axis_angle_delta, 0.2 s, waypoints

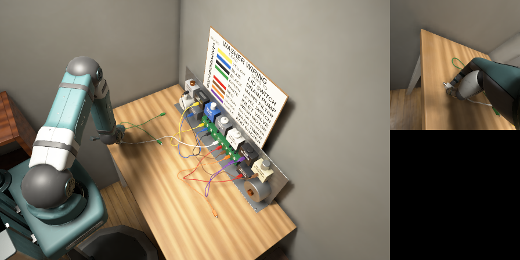R 390 328 19, -4 5 -100, 79 61 0, 2, tips 16 34 124, 16 56 126, 6 45 63. Base. Camera 110 -425 1134, 44 40 -80, 73 -68 7

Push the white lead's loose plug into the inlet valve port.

position: 0.1 0.0 -0.1; rotation: 0.47 0.34 -0.81 8.6; gripper: 0.0; thumb: 0.1 0.6 -0.1; index: 0.1 -0.6 -0.2; middle: 0.0 0.0 0.1
base: 0.0 0.0 0.0
